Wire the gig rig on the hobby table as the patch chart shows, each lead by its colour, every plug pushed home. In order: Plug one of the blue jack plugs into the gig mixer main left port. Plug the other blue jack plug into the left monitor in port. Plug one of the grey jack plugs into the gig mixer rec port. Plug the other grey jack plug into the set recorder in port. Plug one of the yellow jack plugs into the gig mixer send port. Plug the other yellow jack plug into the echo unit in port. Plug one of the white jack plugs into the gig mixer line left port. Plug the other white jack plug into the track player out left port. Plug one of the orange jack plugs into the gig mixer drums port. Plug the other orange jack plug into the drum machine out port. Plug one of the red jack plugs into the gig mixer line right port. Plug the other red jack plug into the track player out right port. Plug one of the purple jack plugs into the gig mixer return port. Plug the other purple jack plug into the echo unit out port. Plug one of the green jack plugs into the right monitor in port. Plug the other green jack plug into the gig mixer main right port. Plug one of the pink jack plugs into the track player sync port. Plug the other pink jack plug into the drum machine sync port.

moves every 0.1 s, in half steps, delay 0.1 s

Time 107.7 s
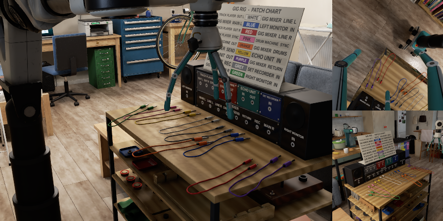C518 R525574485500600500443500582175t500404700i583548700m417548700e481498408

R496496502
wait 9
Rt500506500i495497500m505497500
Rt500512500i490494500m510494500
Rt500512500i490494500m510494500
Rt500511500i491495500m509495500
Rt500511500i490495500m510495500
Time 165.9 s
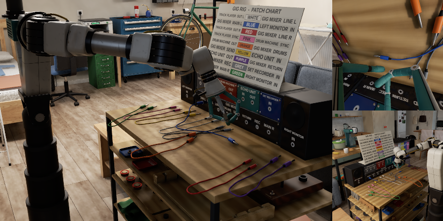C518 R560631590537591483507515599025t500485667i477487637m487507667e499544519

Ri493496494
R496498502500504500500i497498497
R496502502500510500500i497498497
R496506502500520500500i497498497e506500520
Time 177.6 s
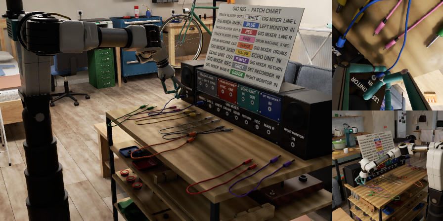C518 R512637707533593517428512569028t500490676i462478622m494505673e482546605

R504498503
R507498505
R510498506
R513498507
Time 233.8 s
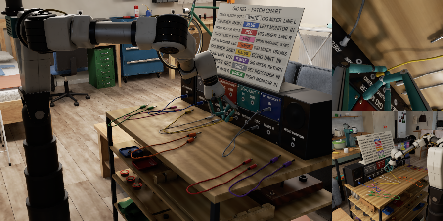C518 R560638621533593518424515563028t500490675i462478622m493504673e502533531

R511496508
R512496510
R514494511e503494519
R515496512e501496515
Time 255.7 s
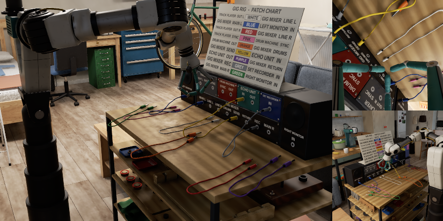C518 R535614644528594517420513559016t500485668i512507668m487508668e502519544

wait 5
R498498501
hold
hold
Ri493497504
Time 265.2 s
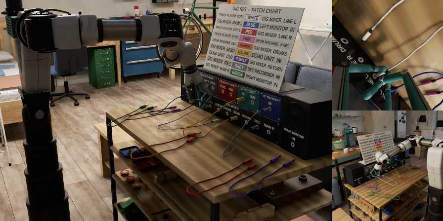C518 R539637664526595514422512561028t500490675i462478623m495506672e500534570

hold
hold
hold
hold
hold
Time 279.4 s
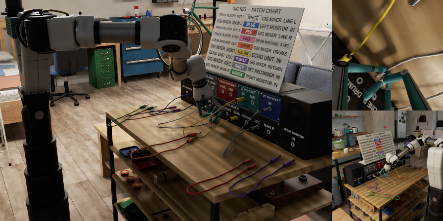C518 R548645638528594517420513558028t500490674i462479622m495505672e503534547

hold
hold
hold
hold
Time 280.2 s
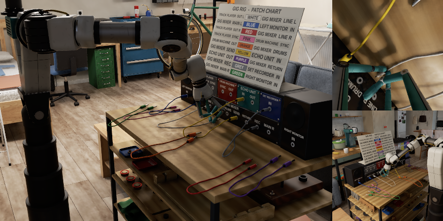C518 R548645638528595517420513558028t500490674i462479622m495505672e503534547

R480472492
R468454485m501496498
R453438479500502500500
R446422474
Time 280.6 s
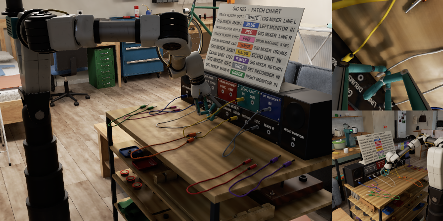C518 R544640636528595517420513558028t500490675i462479622m495504672e503531543

R442404474500504500500e493444447
R439392477500506500500e492436453
R438392498500506500500e492438475
R436404524500506500500e494446501
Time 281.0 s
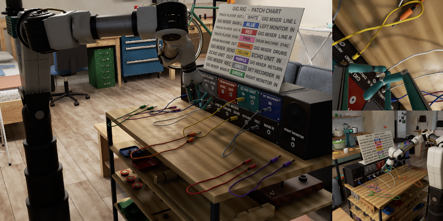C518 R533622633529594517422513561028t500490675i462479622m495504672e502521535

R436422560500506500500
R435440589501508502500
R438454612
R443468621500508500500e496488615
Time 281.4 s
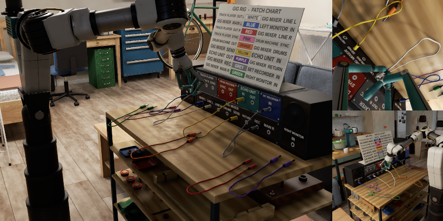C518 R525613644529594517424512564028t500490675i462479622m495504672e502516545

R449484629500508500500e490496626
R457494632502506499500e485502624
R468504626502506499500
R482506615
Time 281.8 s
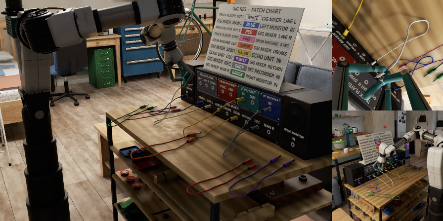C518 R518611665529594516426512566028t500490675i462479622m495504672e500515566

R502508591502504499500
R521508568
R534508545
R540508534
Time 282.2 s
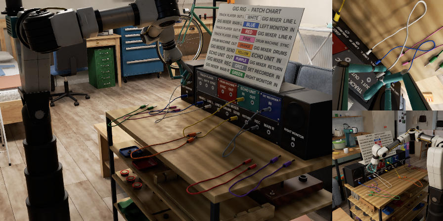C518 R520613678530594515427512568028t500490675i462479622m495504672e497519578

R535506525
R527502518502500499500
hold
hold
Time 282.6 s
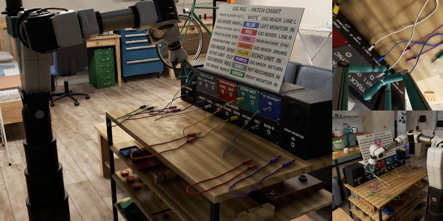C518 R526614681530594516427511568028t500490675i462479622m495504672e496521580

hold
R498498501
hold
hold
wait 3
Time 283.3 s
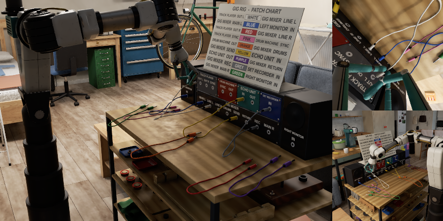C518 R526614681530594516427511568028t500490675i462479622m495504672e496522580

R501498502497500504500
R506500504495500507500
R510500506494500510500
R510500506493500513500
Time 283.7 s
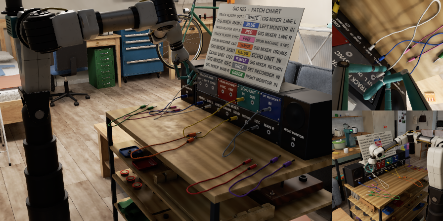C518 R527615681527595514427510568028t500490675i462479622m495505672e495522582

R508500507e490504521
R507498505
R507498505
R505496506
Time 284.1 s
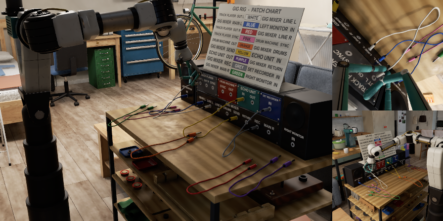C518 R528615682523597512427509568028t500490675i462479622m495505672e494523585

R505496504
R505498504
hold
hold
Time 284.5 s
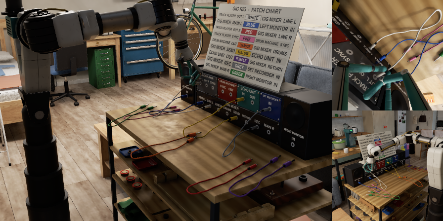C518 R529615683523597512427509567028t500490674i462479622m495505672e494523586

hold
hold
hold
R500496500503498489500
R500496500508496480500
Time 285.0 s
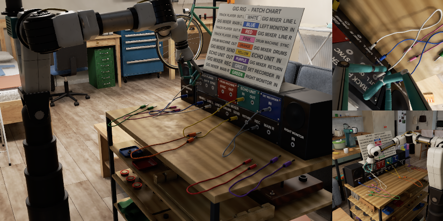C518 R529615683525596513427510567027t500490674i462479622m495505672e494523585

R499496498511492469500
R499498498515490463500
R499500498515490459500
R497502499517488458500
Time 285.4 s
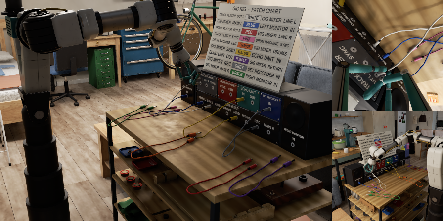C518 R530614683541589521426519565027t500490674i462479622m495505672e496521580

R497502499517490458500
R497502499518492457500
R497500499521494458500e510528484
R498500501523496457500
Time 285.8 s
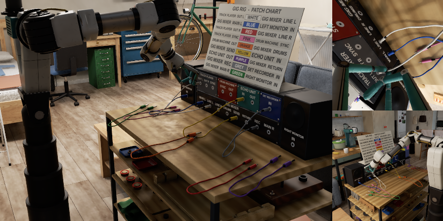C518 R532614683559575531429530564028t500490674i462479622m495506672e498524577

R498500501523498457500
R499502503524500459500t500502500e504566491
R499502503521500462500e503578492
R499500503519500468500
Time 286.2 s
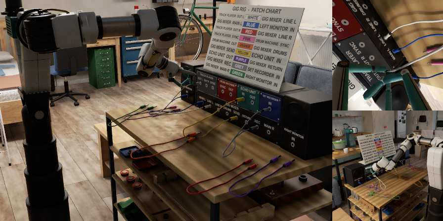C518 R533613684573556539436537568028t500490675i462479622m496506672e498533575

R499498503513500478500
hold
R499498503504500494500
hold
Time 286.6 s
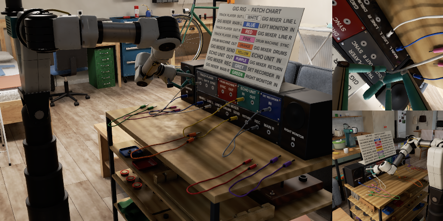C518 R533612684578546542440539570028t500490675i462479622m496505672e498538575

hold
hold
R498496501
R498494501t500502500
hold
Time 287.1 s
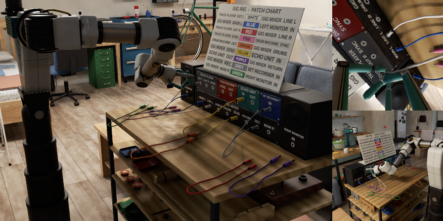C518 R533612684578546542440539570028t500490675i462479622m496505672e498539575

hold
hold
hold
Rt500503503m503495502
hold
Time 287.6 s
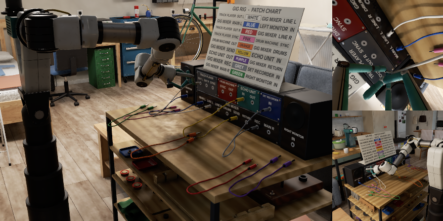C518 R533612684578546542440539570028t500490676i462479622m496506673e498538575

hold
Rt500503500
Rt500504499m502494498
hold
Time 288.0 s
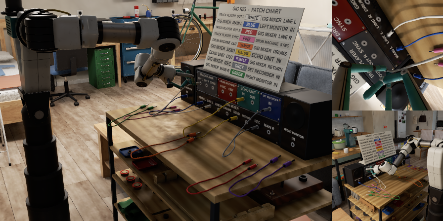C518 R533612684578546542440539570027t500490679i462479622m497506676e498538575

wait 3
R501498502
R504498503
R507498505
R511498508
R513498509
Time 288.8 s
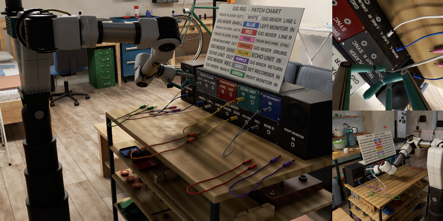C518 R533612684578546542440539570027t500491678i462479622m497506675e498539575

R516496510
R519496511
R522496511
R522498511t500501501
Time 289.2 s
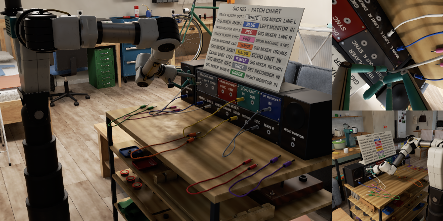C518 R534612684578546542440539570027t500492677i462479622m498507675e498539575

R516498510
Rt500501501
hold
R510496506
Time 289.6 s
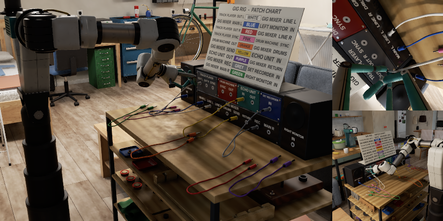C518 R535612685578546542440539570027t500492677i462479622m498508675e498539575

R505496506
R502496504496500506500
R499496503491500513500
R499494503486500525500
R499494503481500532500
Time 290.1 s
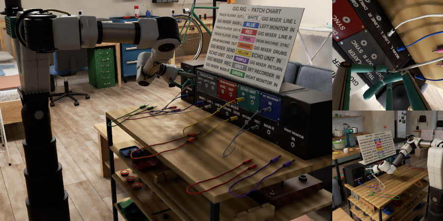C518 R534613685576550541438538569027t500492677i462479622m497507675e498537575

R501494502480500540500
R501494502479500542500e499444503
R501494502477500543500
R499494503477498543500
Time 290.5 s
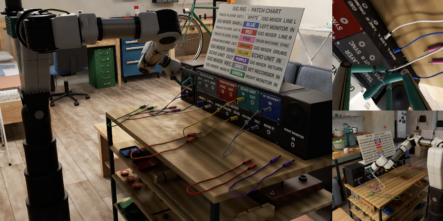C518 R534613684562571533430531565027t500491678i462479622m497507676e498529576

R499496503478498540500
R497496504481500537500
R497496504487500527500
hold
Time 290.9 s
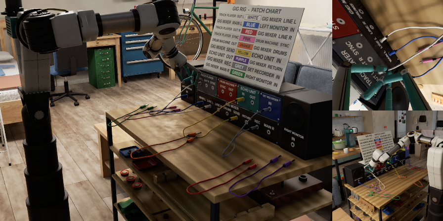C518 R533614684547585525425524561027t500491678i462479622m497506676e497524578

hold
hold
hold
hold
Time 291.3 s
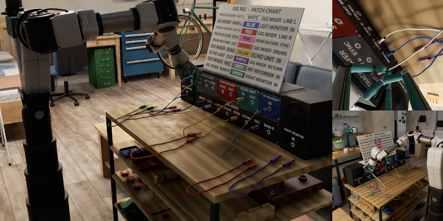C518 R532614684544587524424522561027t500491679i462479622m496506676e497523579

Rt500507487i536520543m501495490
Rt500500486i541523543m495498488
R496498500498500501500t500493488i544525532m490500487
R493492499499500503500t500492494i522513509m490500491
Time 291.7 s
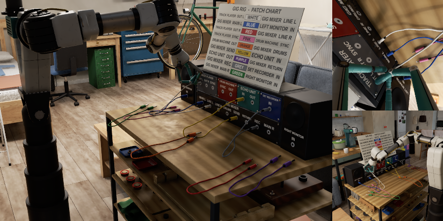C518 R533614684544587523424522561004t500488666i498499661m491506666e497523579

R492492497497500504500t500497500i515509506m496501500
R491490496498500505500t500500503i506504503m500502505
R483484493496500506500i505503502
R472474485496500509500i502501500
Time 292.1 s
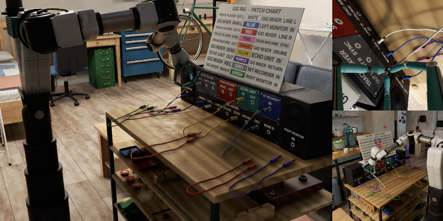C518 R532613683542588523423521561017t500485667i512507668m487507666e497522578

R458464474494498510500
R447462462494498510500i499499499e506466468
R442470440495496507500i499499500e511466447
R442486417497494504500e516470422
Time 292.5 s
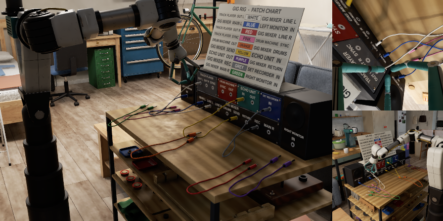C518 R525608679537591521422518560017t500485667i513508667m487507667e498517574

R446502395499492503500
R450512380499490503500
R460514370499488503500
R474512365499486503500
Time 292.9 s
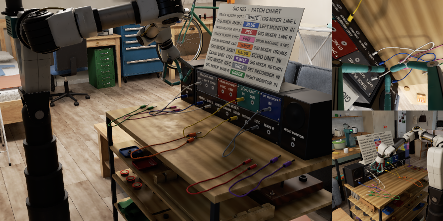C518 R516609659535591522418518555017t500485667i512507667m487507667e501515556

R490506361501486502500
R500504359501486502500e492504347
R505502356501488502500
R506502358501488502500
